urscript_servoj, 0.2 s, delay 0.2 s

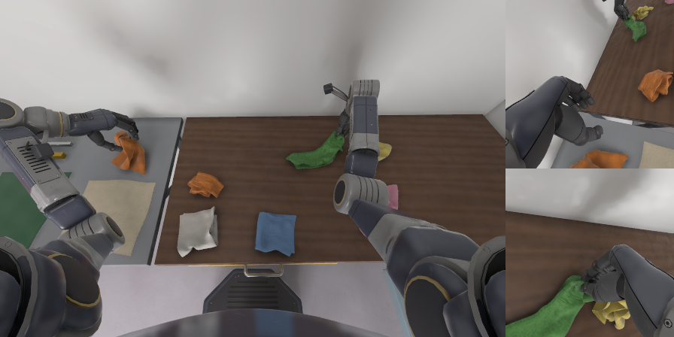R joints 9 51 5 47 -14 -76 25, 650 -334 874, -18 13 -97, 78 -59 -23, 0, tips 16 39 125, 22 52 126, 5 50 127, -13 47 121, -27 49 109. L joints 45 43 -4 77 59 -109 -67, 495 371 1002, 15 -19 -97, -61 75 -25, 40, tips 15 -19 125, 21 -74 126, 4 -75 125, -12 -75 122, -28 -77 109. Torso joints 623. Base. Head 0 57. Camera 104 1 1471, 54 0 -84, 0 -100 0
servoj([0.1532, 0.8978, 0.0897, 0.8161, -0.2471, -1.3292, 0.4323]) # right
rq_move(255) # right
set_thumb([0.016, 0.039, 0.125]) # right
set_index([0.022, 0.052, 0.126]) # right
set_middle([0.005, 0.050, 0.127]) # right
set_ring([-0.013, 0.047, 0.121]) # right
set_little([-0.027, 0.049, 0.109]) # right
servoj([0.7905, 0.7447, -0.0781, 1.3493, 1.0330, -1.9064, -1.1607]) # left
rq_move(150) # left
set_thumb([0.015, -0.019, 0.125]) # left
set_index([0.021, -0.074, 0.126]) # left
set_middle([0.004, -0.075, 0.125]) # left
set_ring([-0.012, -0.075, 0.122]) # left
set_little([-0.028, -0.077, 0.109]) # left
set_torso([0.623])
set_base([0.000, 0.000, 0.0000])
set_head([-0.0009, 1.0012])

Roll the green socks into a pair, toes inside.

servoj([0.1725, 0.9663, 0.0970, 0.6694, -0.2326, -1.2708, 0.4216]) # right
set_thumb([0.020, 0.081, 0.101]) # right
set_index([0.018, 0.029, 0.114]) # right
set_middle([0.005, 0.036, 0.119]) # right
rq_move(151) # left
set_ring([-0.012, -0.076, 0.122]) # left
set_little([-0.028, -0.078, 0.109]) # left
